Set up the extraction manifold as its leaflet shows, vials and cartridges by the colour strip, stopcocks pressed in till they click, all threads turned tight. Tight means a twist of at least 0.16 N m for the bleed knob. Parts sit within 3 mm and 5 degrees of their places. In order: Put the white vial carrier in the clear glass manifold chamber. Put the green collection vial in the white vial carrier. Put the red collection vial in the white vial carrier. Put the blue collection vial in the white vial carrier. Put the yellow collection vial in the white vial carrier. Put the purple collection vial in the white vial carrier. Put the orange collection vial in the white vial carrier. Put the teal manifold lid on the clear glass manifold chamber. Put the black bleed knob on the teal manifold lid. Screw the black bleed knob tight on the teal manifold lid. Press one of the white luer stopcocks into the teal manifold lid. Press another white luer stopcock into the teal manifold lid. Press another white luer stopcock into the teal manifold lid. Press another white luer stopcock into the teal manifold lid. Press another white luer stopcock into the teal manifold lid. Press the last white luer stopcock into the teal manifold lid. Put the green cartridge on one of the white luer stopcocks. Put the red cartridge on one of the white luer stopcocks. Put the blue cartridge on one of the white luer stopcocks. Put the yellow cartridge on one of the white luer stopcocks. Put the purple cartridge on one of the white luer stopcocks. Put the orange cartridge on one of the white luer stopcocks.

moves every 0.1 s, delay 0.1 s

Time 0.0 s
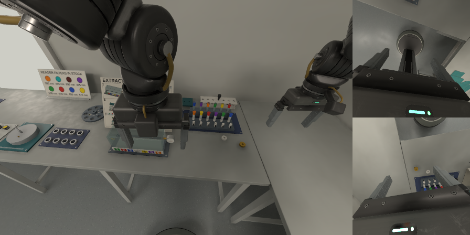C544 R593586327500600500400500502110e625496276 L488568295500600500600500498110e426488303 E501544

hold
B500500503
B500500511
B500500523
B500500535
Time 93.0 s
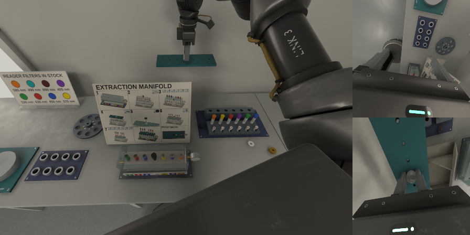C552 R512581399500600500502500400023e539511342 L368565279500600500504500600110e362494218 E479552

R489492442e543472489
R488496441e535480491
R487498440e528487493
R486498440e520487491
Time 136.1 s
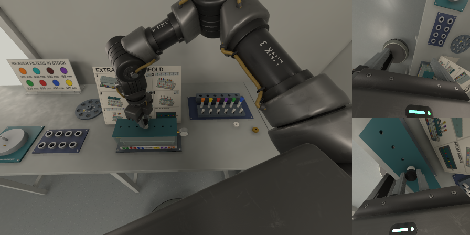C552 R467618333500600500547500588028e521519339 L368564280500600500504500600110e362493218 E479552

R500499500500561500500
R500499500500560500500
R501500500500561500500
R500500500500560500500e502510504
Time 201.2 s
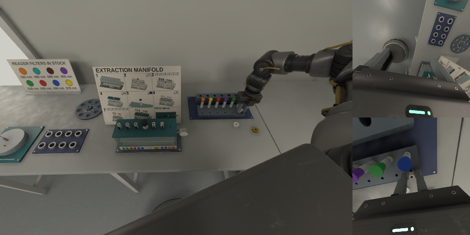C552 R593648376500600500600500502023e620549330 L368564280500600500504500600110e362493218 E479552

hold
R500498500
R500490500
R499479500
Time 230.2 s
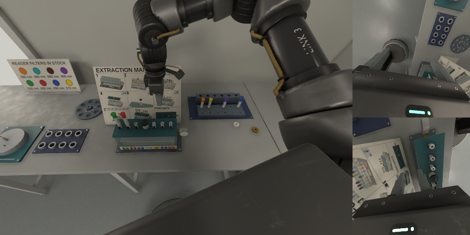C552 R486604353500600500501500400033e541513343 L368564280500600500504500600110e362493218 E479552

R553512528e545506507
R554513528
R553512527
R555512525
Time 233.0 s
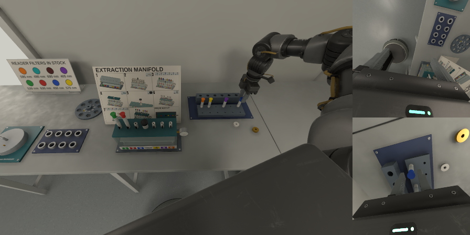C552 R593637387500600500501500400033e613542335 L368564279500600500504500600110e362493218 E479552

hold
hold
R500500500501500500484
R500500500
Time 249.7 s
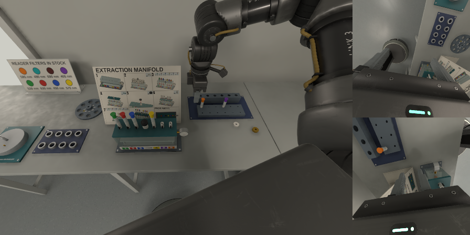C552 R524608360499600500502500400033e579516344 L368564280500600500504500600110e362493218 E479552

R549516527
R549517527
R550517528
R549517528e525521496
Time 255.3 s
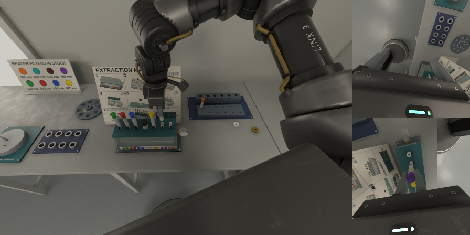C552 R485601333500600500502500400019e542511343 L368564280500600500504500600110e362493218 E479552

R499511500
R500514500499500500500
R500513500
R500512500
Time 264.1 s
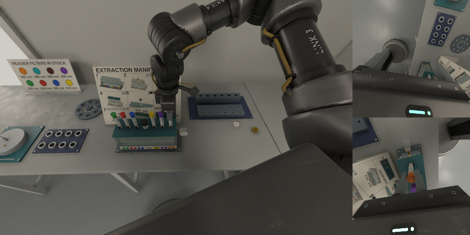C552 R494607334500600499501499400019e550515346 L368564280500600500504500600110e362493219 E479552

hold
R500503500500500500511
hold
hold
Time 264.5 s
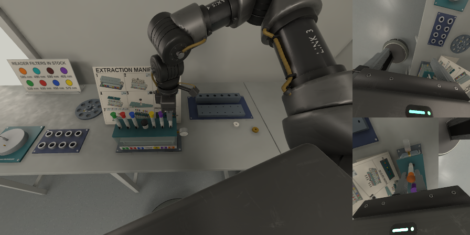C552 R494607334500600499501499400027e550515345 L368564280500600500504500600110e362493218 E479552

hold
R501497500
R501491500e501491496
R501483500
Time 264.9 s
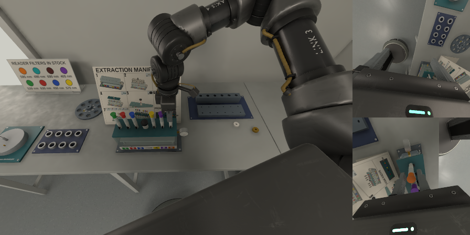C552 R494607333500600499501499400030e550515345 L368564280500600500504500600110e362493218 E479552

R500473500
R510469502500500500540
R528470508500500500540
R545477513500500500540
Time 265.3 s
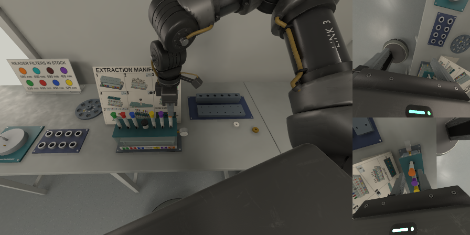C552 R496597334500600499501499400041e553508343 L368564280500600500504500600110e363493218 E479552

R554484516500500500532e555489491
R557488517e555485485
R557488517e555488482
R556488516e555496482
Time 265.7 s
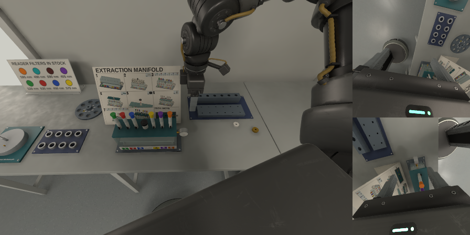C552 R517591340500600499501499400080e573504338 L368564279500600500504500600110e362493218 E479552

R557489516e554503482
R558489517501500499500e551500478
R558489517e546497475
R558488517e543500475
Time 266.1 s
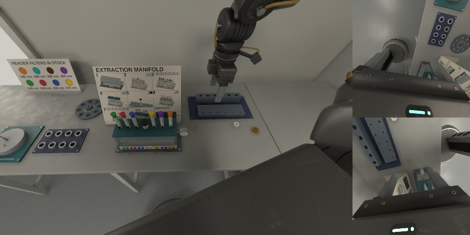C552 R539586347500600499502499400080e595503331 L368564280500600500504500600110e362493218 E479552

R556488516e541507478
R550490515e534509481
R538493512e523505485
R524496508501500500500e512499489
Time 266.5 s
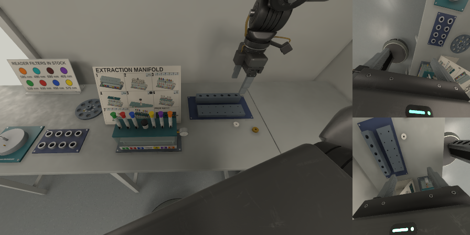C552 R560582352500600499502499400080e611505322 L368564280500600500504500600110e362493218 E479552

R511497504e505497494
Re500498499
R499499500500500499500
R499500500
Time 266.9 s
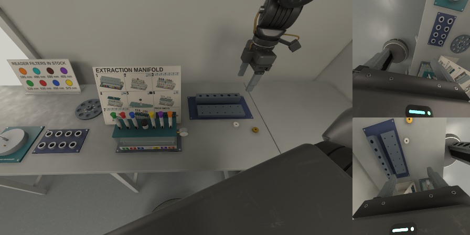C552 R565581354499600500502500400080e615505319 L368564280500600500504500600110e362493218 E479552

hold
hold
hold
hold
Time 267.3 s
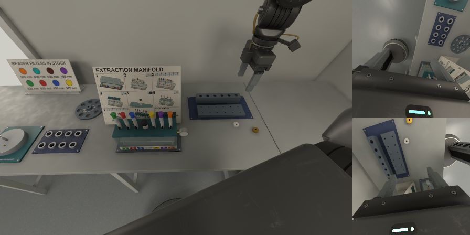C552 R564581354500600500502500400080e614505319 L368564280500600500504500600110e362493218 E479552

hold
hold
hold
hold
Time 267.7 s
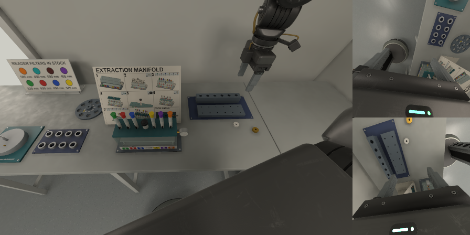C552 R564581354500600500502500400080e614505319 L368564280500600500504500600110e362493218 E479552

hold
hold
hold
hold
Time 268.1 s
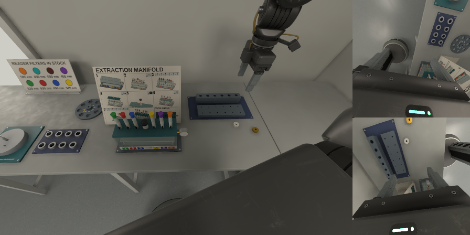C552 R564581354500600500502500400080e614505319 L368564280500600500504500600110e362493218 E479552

done
